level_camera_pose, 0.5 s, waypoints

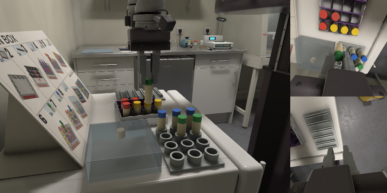R -36 74 821, 0 100 0, -20 0 98, 22. L 9 126 478, 0 100 -1, 97 0 23, 21. Base. Camera 276, 0 34 94, 100 0 0
R491519455500600500480500598022 L502531369500600499597500523021 B500500500

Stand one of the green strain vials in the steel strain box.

R491519456 L490533394500600499597500526017
